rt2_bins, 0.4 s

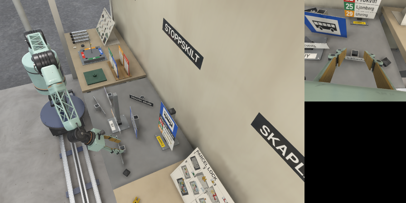R 391 -1021 86, 68 -7 -73, -10 -99 -1, 76. Base. Camera 258 -1764 1379, 30 60 -74, 91 -41 4

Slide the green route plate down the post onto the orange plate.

0 152 126 102 128 128 128 145 128 128 128
